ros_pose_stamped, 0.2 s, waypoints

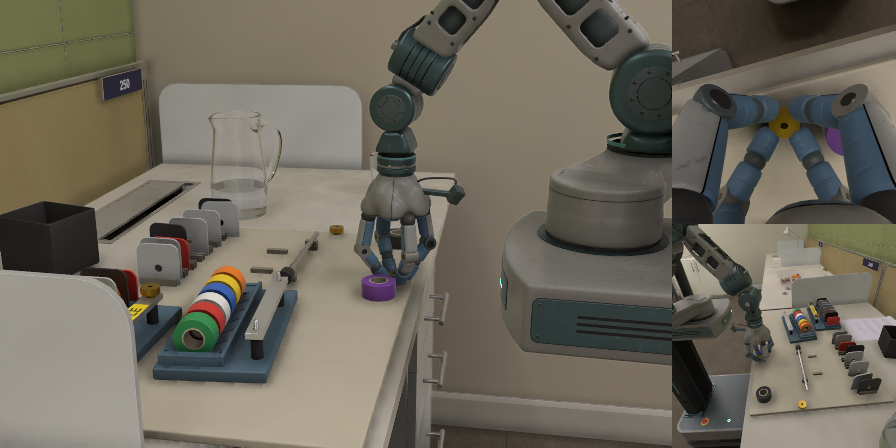R 352 -180 33, 0 0 -100, 84 54 0, 20, tips 0 -19 157, 19 0 157, 0 20 157, -20 0 157. Base. Camera 138 1038 480, 24 -93 -29, -97 -24 -1
pose: {position: {x: 0.3524, y: -0.1802, z: 0.0326}, orientation: {x: -0.478, y: -0.878, z: -0.001, w: 0.002}}
gripper: {position: 0.0204}
thumb: {thumb_x: 0.0000, thumb_y: -0.0191, thumb_z: 0.1568}
index: {index_x: 0.0193, index_y: 0.0000, index_z: 0.1567}
middle: {middle_x: 0.0000, middle_y: 0.0203, middle_z: 0.1567}
ring: {ring_x: -0.0203, ring_y: 0.0000, ring_z: 0.1565}
base: {forward: 0.0000, left: 0.0000, turn_left: 0.000}

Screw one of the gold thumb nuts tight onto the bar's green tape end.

pose: {position: {x: 0.3559, y: -0.1714, z: 0.0740}, orientation: {x: -0.473, y: -0.881, z: -0.001, w: 0.001}}
gripper: {position: 0.0061}
thumb: {thumb_x: 0.0000, thumb_y: -0.0106, thumb_z: 0.1527}
index: {index_x: 0.0058, index_y: 0.0000, index_z: 0.1503}
middle: {middle_x: 0.0000, middle_y: 0.0069, middle_z: 0.1503}
ring: {ring_x: -0.0079, ring_y: 0.0000, ring_z: 0.1509}
